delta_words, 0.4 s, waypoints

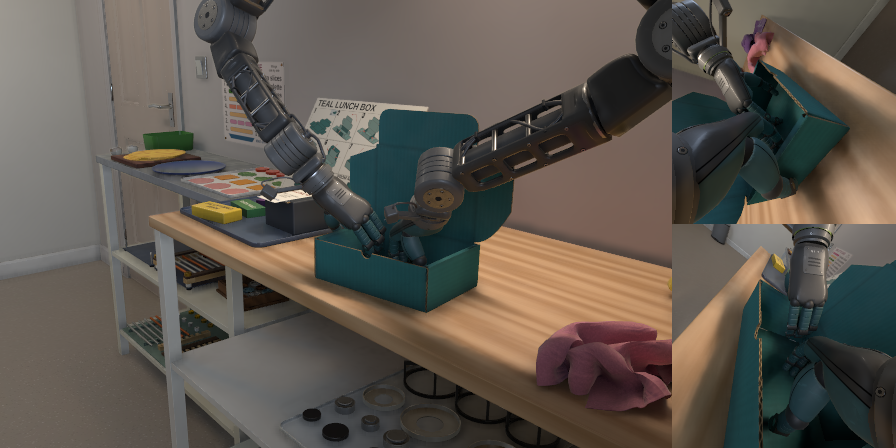R 126 373 997, 11 99 5, -32 -1 95, 68, tips 10 7 124, 20 90 125, 4 89 125, -12 90 122. L 38 352 1112, 26 87 42, -75 -10 66, 40, tips 15 -22 124, 21 -79 125, 4 -74 125, -12 -71 122. Base. Camera 1250, 0 27 96, 100 0 0

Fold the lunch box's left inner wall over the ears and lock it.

R right 9 down 16 near 4 tipright 1 close 1t504499501i500498501m500500500r500500500 L left 2 down 6 away 5 tipaway 2 tipright 3 close 14t500490499i500507500m500504499r500502500 B500500500
